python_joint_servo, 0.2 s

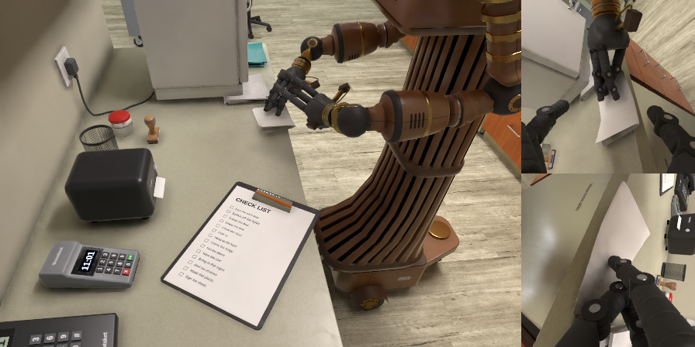R joints -28 -8 109 47 -51 -72, 394 -54 900, 57 61 -55, 41 37 83, 0, tips 0 26 138, 23 9 155, 0 36 157, -23 11 156. L joints -30 5 115 -108 67 125, 338 55 974, 34 -86 -37, -58 12 -81, 93, tips 0 56 145, 23 -103 129, 0 -54 147, -23 -100 131. Torso joints 931. Camera 539 932 1551, -7 -73 -69, -100 10 0
right.servo_j([-0.493, -0.148, 1.896, 0.821, -0.892, -1.254])
right.gripper.move(0.000)
right.move_thumb(0.000, 0.026, 0.138)
right.move_index(0.023, 0.009, 0.155)
right.move_middle(0.000, 0.036, 0.157)
right.move_ring(-0.023, 0.011, 0.156)
left.servo_j([-0.515, 0.081, 2.010, -1.882, 1.161, 2.175])
left.gripper.move(0.093)
left.move_thumb(0.000, 0.056, 0.145)
left.move_index(0.023, -0.103, 0.129)
left.move_middle(0.000, -0.054, 0.147)
left.move_ring(-0.023, -0.100, 0.131)
torso.move(0.931)

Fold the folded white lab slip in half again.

right.servo_j([-0.528, -0.151, 1.904, 0.853, -0.872, -1.281])
right.move_thumb(0.000, 0.036, 0.131)
right.move_middle(0.000, 0.018, 0.156)
right.move_ring(-0.023, 0.007, 0.155)
left.servo_j([-0.532, 0.047, 1.986, -1.857, 1.143, 2.192])
left.gripper.move(0.084)
left.move_thumb(0.000, 0.051, 0.145)
left.move_middle(0.000, -0.050, 0.147)
left.move_ring(-0.023, -0.102, 0.129)
